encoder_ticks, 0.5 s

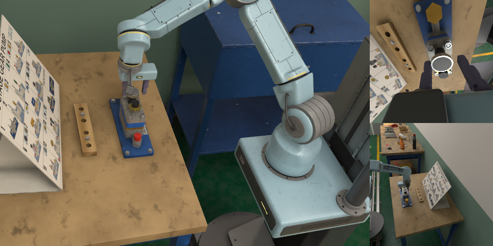R joints -114 -50 -117 99 -71 74 83, 525 -235 131, 1 0 -100, -100 -1 -1, 47. Torso joints 524. Camera 821 788 1071, -32 -65 -69, -94 28 17
748,1481,721,3179,1243,2896,2990,47,524

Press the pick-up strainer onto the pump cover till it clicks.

756,1516,742,3148,1269,2951,2937,47,524
